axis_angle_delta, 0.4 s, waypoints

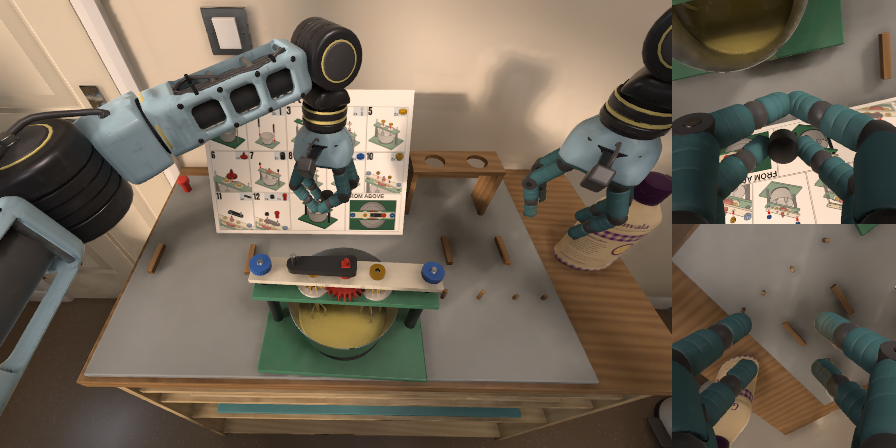R 420 -301 1113, 1 0 -100, 64 77 1, 40, tips 19 -28 131, 19 28 132, -19 28 131, -19 -28 131. L 494 20 1054, -13 4 -99, 26 97 0, 0, tips 19 8 127, 19 -3 125, -19 -16 130, -19 15 130. Base. Head 0 50. Camera 131 -1 1431, 64 0 -77, 0 -100 0

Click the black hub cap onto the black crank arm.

right position: 0.0 0.0 0.0; rotation: -0.91 -0.41 0.02 0.1; gripper: 4.0; thumb: 0.0 0.0 0.0; index: 0.0 0.0 0.0; middle: 0.0 0.1 0.0; ring: 0.0 0.0 0.0
left position: -7.6 -1.9 4.2; rotation: 0.26 0.96 -0.06 0.5; gripper: 1.1; thumb: 0.0 0.5 0.2; index: 0.0 -0.6 0.2; middle: 0.0 0.7 -0.3; ring: 0.0 -0.7 -0.3
